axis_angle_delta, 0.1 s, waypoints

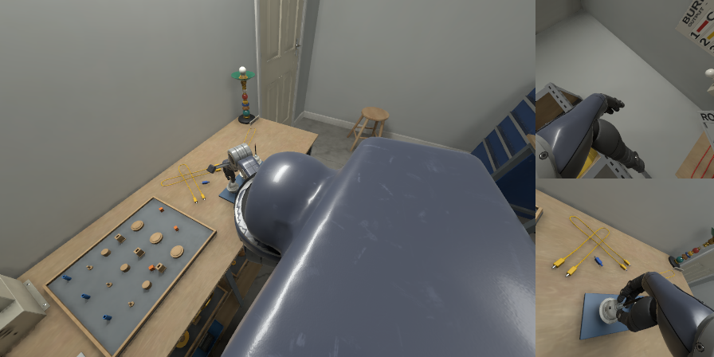R 413 -576 105, -1 1 -100, 77 -63 -1, 9, tips 14 34 124, 25 60 125, 6 57 124, -10 43 55, -22 42 51. L 398 457 393, 34 71 -62, -45 -46 -77, 96, tips 15 12 123, 21 -106 124, 4 -106 125, -13 -107 122, -28 -104 102. Base. Head -70 46. Camera 59 -76 722, 24 -65 -72, -94 -34 0

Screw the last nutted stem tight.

right position: 0.0 -0.1 0.0; rotation: 0.00 0.00 1.00 26.5; gripper: 0.9; thumb: 0.0 0.0 0.0; index: 0.0 -0.1 0.0; middle: 0.0 0.0 0.0; ring: 0.0 0.0 0.0; little: 0.0 0.0 0.0
left position: 0.0 0.0 0.0; rotation: -0.99 0.09 0.10 0.1
base: 0.0 0.0 0.0
head: 0.6 0.2
